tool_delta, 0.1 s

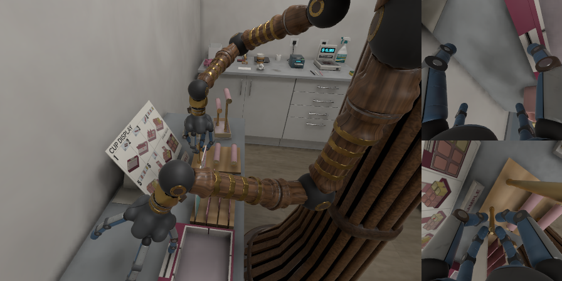R -44 613 839, 0 100 0, 94 0 -34, 30, tips 0 -25 178, 24 0 179, 0 25 179, -25 0 179. L -203 602 361, -47 88 -2, 88 47 10, 195, tips 0 110 179, 110 0 179, 0 -110 179, -110 0 179. Base. Camera 719, 1 56 83, 100 -2 0

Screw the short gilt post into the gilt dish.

R500500500500500500495t500503500i497500500m500496500r503500500 Lm500500500r500500500 B500500500
